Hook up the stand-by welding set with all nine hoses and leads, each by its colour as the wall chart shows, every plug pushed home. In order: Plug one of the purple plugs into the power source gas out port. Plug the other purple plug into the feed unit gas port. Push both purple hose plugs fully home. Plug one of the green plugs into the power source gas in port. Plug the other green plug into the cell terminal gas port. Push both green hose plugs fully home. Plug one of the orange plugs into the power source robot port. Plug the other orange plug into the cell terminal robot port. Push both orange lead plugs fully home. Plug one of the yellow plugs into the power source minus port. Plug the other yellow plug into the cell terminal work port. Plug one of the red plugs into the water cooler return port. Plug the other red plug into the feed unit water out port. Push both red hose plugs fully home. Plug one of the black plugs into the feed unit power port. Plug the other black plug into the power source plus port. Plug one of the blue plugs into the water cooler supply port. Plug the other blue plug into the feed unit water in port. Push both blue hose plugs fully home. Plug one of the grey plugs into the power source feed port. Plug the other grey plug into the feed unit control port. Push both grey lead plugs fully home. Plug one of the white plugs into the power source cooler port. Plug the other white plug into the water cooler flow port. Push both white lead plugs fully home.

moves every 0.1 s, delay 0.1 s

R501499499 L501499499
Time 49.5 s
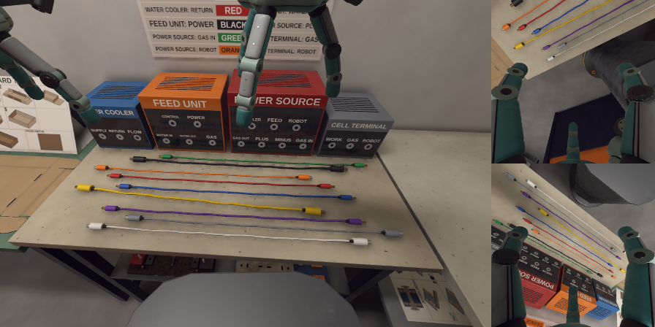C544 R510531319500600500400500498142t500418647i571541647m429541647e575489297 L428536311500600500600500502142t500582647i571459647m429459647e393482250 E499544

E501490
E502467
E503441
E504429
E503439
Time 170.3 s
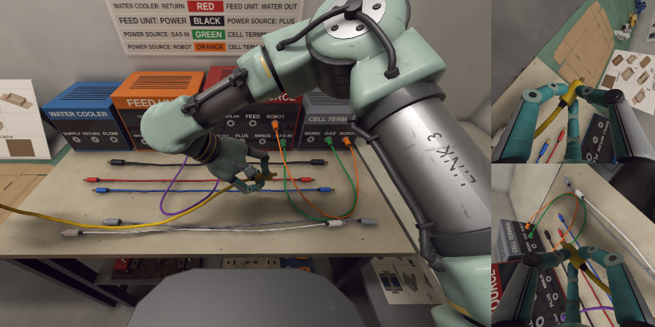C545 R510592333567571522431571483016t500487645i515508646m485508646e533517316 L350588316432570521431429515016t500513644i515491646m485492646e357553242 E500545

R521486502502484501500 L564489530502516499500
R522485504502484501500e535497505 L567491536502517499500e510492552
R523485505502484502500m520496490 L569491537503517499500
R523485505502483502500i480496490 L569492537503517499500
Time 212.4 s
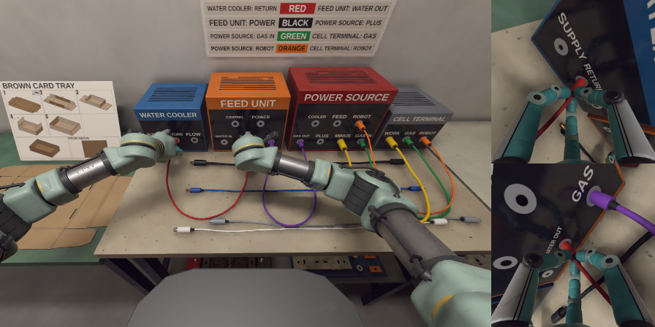C544 R502619392498558581500581442007t500489644i509509645m493508645e568591319 L436616391499559581500419559007t500511643i508492645m491491645e386584297 E500545

R503499499t500508495i485488490m515488489 L500498499t500494497i486512490m515512490
R503498498t500498500i499496498m500496497 L501498499t500503501i500503498m501504498
R503498498t500491502i510503501m489503501 L501497499t500510503i510497502m490498502
R502497498t500490502i512504502m488504502 L501497498t500510503i512495503m488497502
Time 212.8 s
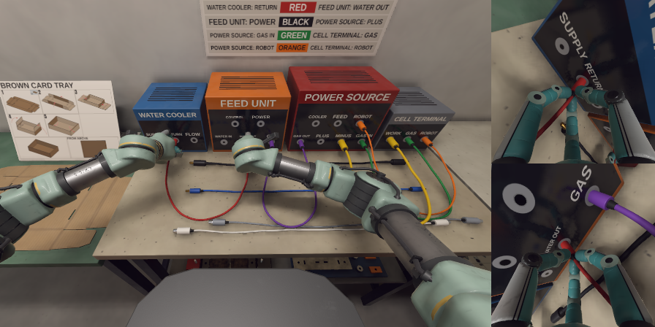C545 R503619390499558581500581442008t500486645i509507645m492507645e569591317 L436616389499559581500419559008t500513644i508493644m491492645e385584294 E500545

R502497497t500490502i512505502m488505502 L501496496t500510503i513495503m488496502
R501495493t500496501i505503501m494503501 L501495493t500504501i506497501m495497501
R501492490i501501500m498501500 L501492489t500501500i502499500m499499500
R502489487t500501500m501500500 L500489487t500499500i499500500
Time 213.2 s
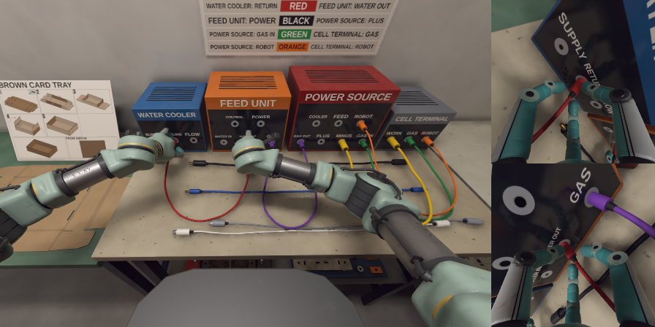C545 R503619388499558581500581442031t500476647i520512647m480512647e569591316 L436616387499558581500419558031t500524647i521488647m479489647e384584292 E500545

R506483484t500501500m501499500 L497483484
R510477483 L493476483t500499500
R512472483 L491472483
R511471485 L490471485
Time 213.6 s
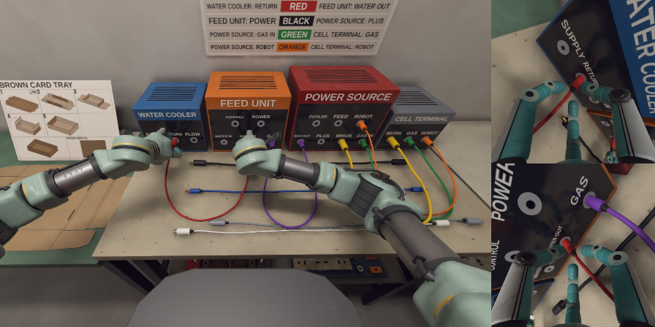C545 R504615385499558582500582442030t500477647i520512646m480511647e571591316 L435612384499558581500419558030t500523647i520488647m480488647e382582291 E500545

R508478489 L493478489
R505486494
hold
hold
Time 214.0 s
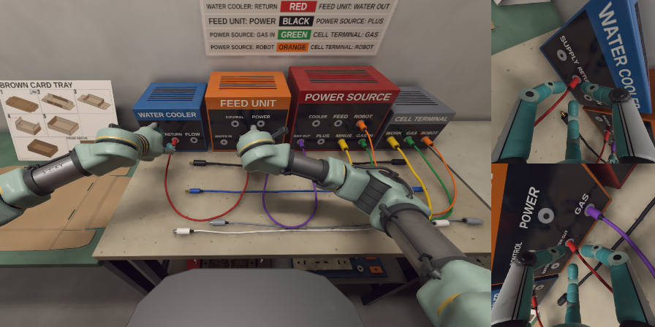C545 R507607381499558582500582442030t500477647i520512646m480511647e574589317 L433605380499558581500419558030t500522647i520488647m480488647e378578289 E500545

L501498499
hold
R501499498
hold
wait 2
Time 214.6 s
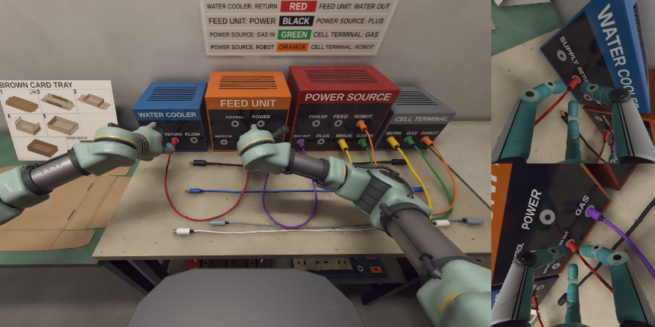C545 R507607381499558582500582442030t500477647i520512646m480511647e574589316 L433605380499558581500419558030t500522647i520488647m480488647e378577289 E500545

hold
R504490494500502500500t500497500i503501500m497502500 L503493497500498500500t500503500i503499500m498499500
R507481490500504500500 L505489494500496500500
R512469486499508501500 L509485492499493499500
R517462483499511502500 L512485491499490499500m499499500
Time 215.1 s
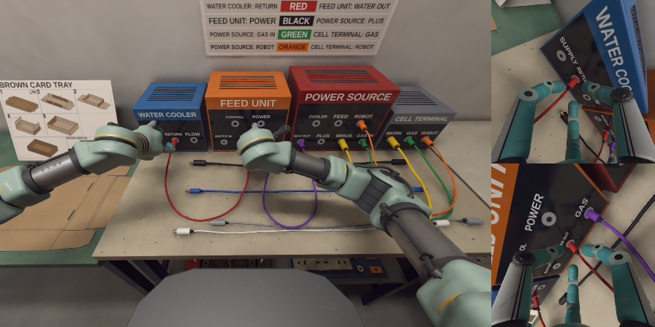C545 R508604379501558581498581442035t500474647i522513646m478513647e573589317 L433603379497559581498419559034t500525647i522488647m478488647e379577290 E500545

R524456481498516502500 L517488491498486498500
R529453480497520503500e494471512 L519491492497482498500
R531452479497523503500e505440518 L522495493497480497500
R532454479497524503500e517405520 L522497494497478497500
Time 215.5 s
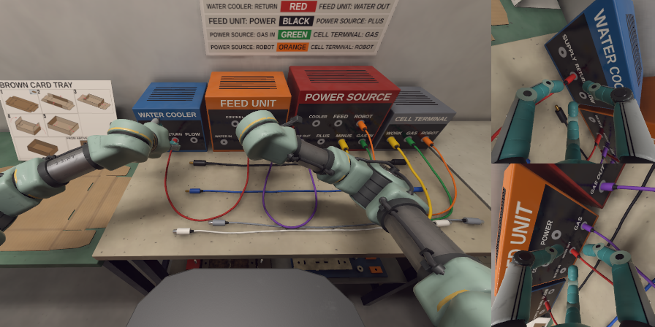C545 R516591373514561578485579441036t500474647i523513646m477513647e572582320 L438600377485561578486421559035t500525647i523487647m478487647e386577298 E500545

R533462479497525502500e520386515 L522500494497478497500
R534470478497526502500e516384505 L522501494497477498500
R534480478496527503500e508399497 L521503494497477498500
R533488478496527503500e501416492 L520505494496477498500
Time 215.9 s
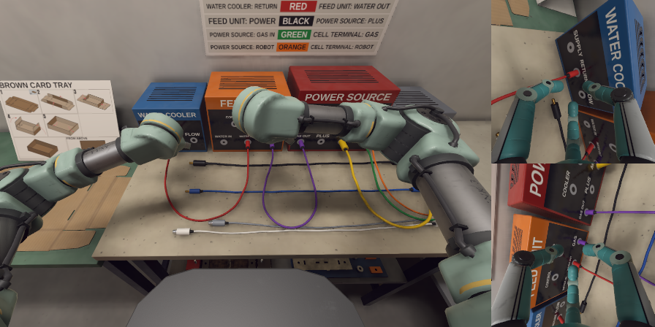C545 R524582368529563572471578444036t500474647i523513646m477513647e576556323 L443601375472564572472423557035t500525647i523487647m478487647e395578305 E500545

R532493478496527504500e497432489 L519506494497477498500e539485526
R530496479496527504500e495443488 L519506495497478498500e536472526
R529497478496527504500 L519507494497478497500e534462525
R529497479496527503500 L518507494497477497500e534458523
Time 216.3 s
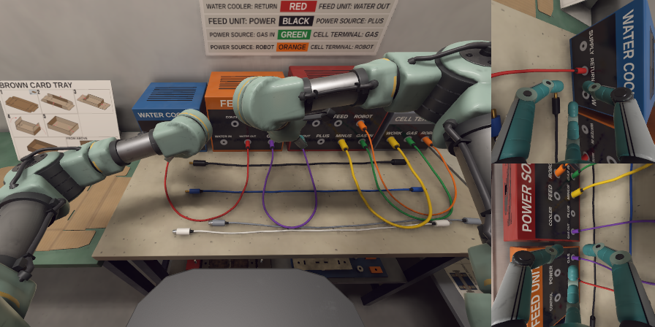C545 R535580361547567557451574453036t500474647i523513646m477513647e576527319 L449604373456568559455426551035t500525647i523487647m478487647e409572315 E500545

R528497478496526503500 L517506494497477497500e537457521
R528498479496526503500 L517507494497477497500e538460518
R528499480497526503500 L517507495497477497500e541462516
R529500481497526503500 L517507495497477497500e542469514
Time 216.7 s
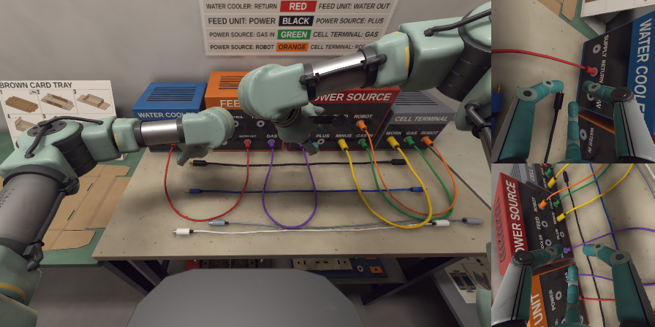C545 R544580354558571540438571466036t500474647i523513646m477513647e576518316 L454607372446571545442429541035t500525647i523487647m478487647e420558321 E500545

R529503483497526503500e503491495 L517508497497477497500e543479511
R529507485496525503500 L518510499496477497500
R529513489496525504500 L518513503496478497500
R529517493497524503500 L517514505497479497500
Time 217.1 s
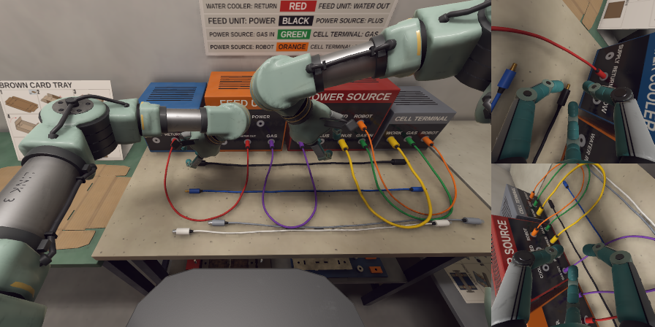C545 R553582349564574521428567482036t500474647i523513646m477513647e578515314 L459610371439574528432432528035t500525647i523487647m478487647e433552324 E500545

R527519496497522503500 L515514506497481497500
R523518498498518502500 L513513506498484497500
R517515499498514502500 L510510505499488498500
R512511499499510501500 L507507503499492499500
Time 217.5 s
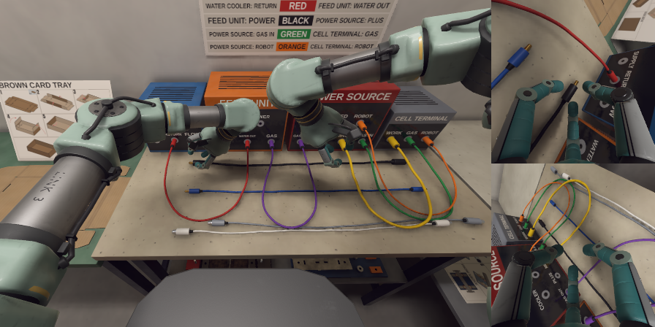C545 R561588348565576505424565496036t500474647i523513646m477513647e581518314 L463615373437576514426435516035t500525647i523487647m478487647e443555325 E500545

hold
L501501500
L500499499500499500500
hold
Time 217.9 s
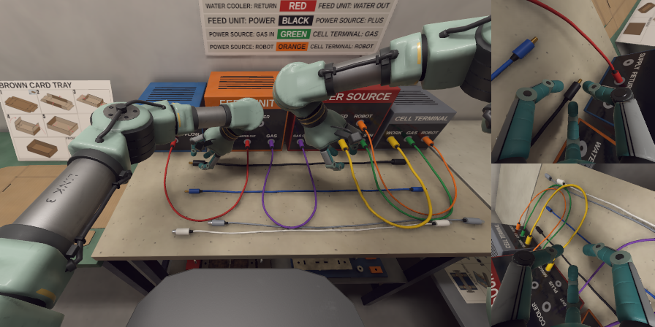C545 R562590348565576501424565499036t500474647i523513646m477513647e581519314 L464616374436576511425435514035t500525647i523487647m478487647e446556325 E500545

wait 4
L499498499
R498498499 L498498499
hold
hold
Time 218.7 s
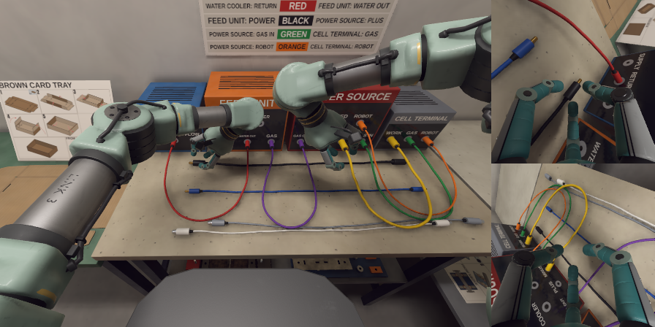C545 R562590348565576501424565499036t500474647i523513646m477513647e581519315 L464616374436576511425435514035t500525647i523487647m478487647e446556325 E500545

hold
hold
L497503503t500499499i498500499m501501499
L494509508t500495498i494503498m506503498
L491516514500499499500t500498500i498501500m502501500
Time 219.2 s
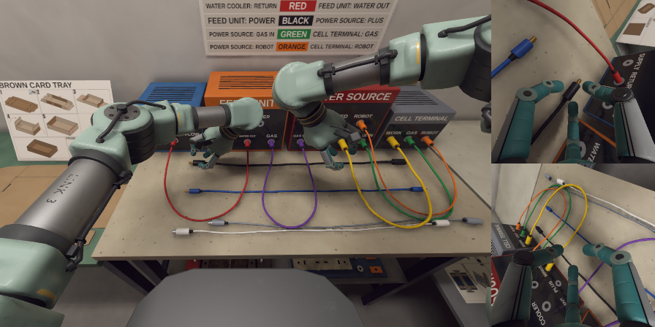C545 R562590348565576501424565499036t500474647i523513646m477513647e581519315 L463616374436576511425435514034t500525647i522487647m478487646e446556325 E500545

L489521517t500496499i494503498m505503498
L490524515t500492497i490506495m510506495
L492524510t500501501i501499501m499500501
L496519505501500500500i504498502m496498502
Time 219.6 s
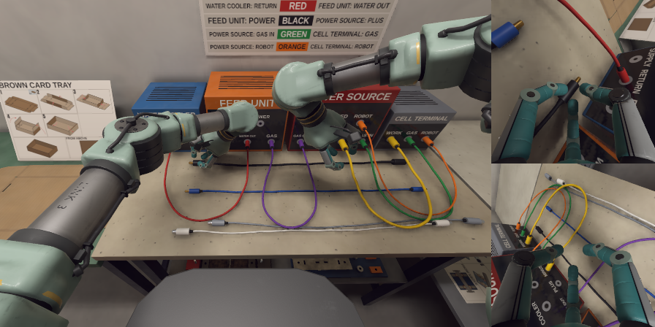C545 R562590348565576501424565499036t500474647i523513646m477513647e581519314 L460624380437577510424436513017t500518644i513492644m486492643e449564324 E500545

L498514501t500505502
Li503498501
L499503498t500495500i497501501m503501501
L499502498i496501501m503501501
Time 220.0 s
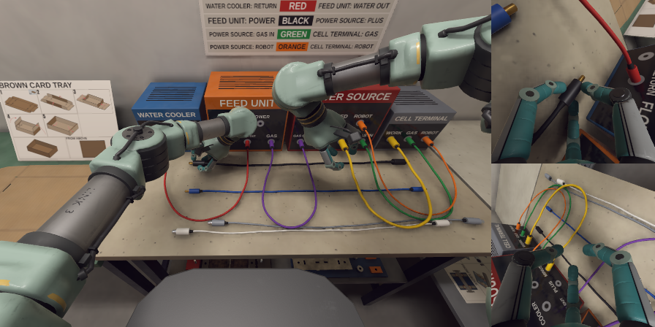C545 R562590348565576501424565499036t500474647i523513646m477513647e581519315 L460627381437577511424436512027t500522647i519491646m481490646e450567324 E500545

Lt500495500m503501501
Lt500500499i499499500
Lt500494497i493502497m506502497
L498502498t500489495i487505494m512505494
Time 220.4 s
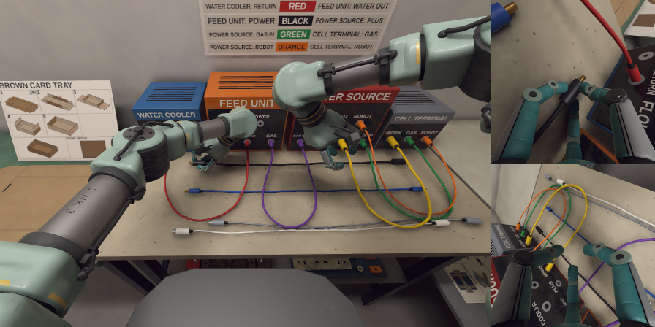C545 R562590348565576501424565499036t500474647i523513646m477513647e581519315 L460628381436576511425436512022t500520647i517492647m484492646e450567324 E500545

Lt500485494i482507491m516507491
hold
Li483508491
L500499497500500500500t500488494
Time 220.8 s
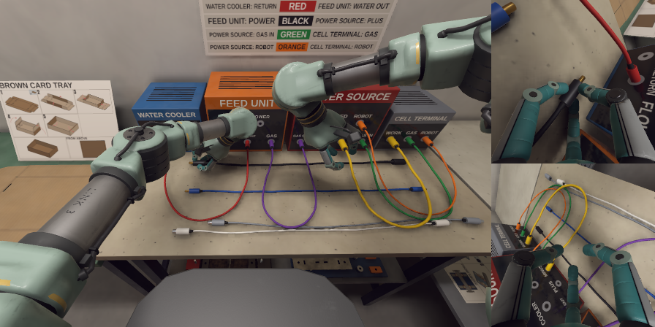C545 R562590348565576501424565499036t500474647i523513646m477513647e581519315 L460627381436576511425435512019t500517646i516492646m485493646e450567324 E500545

L501495497500500502500
L502492497501500504500
L502489497501500505500
L503486497501500506500t500493497m516507491
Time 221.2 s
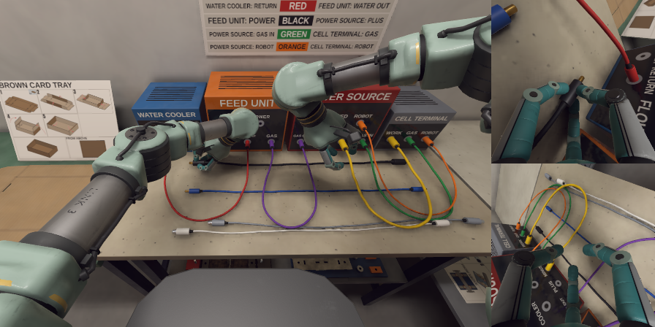C545 R562590348565576501424565499036t500474647i523513646m477513647e581519314 L461626380434574511427433512016t500513644i516493646m484493646e452567324 E500545

L502485497501500506500t500494498i483508491
L502488497501500505500
Li482507490m517506491
hold
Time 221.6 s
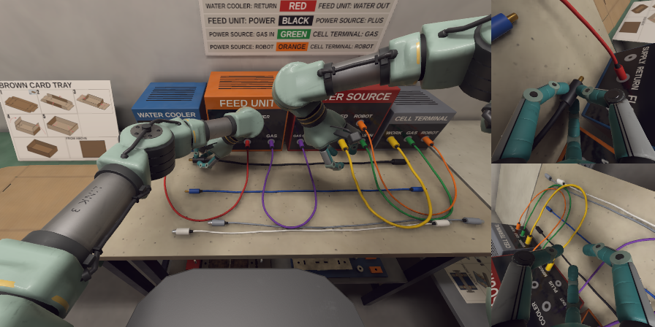C545 R562590348565576501424565499036t500474647i523513646m477513647e581519315 L461623381430570512431429511016t500514645i516493646m485493645e454565324 E500545

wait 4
L499498497i481506490m518505491
hold
hold
L499498497
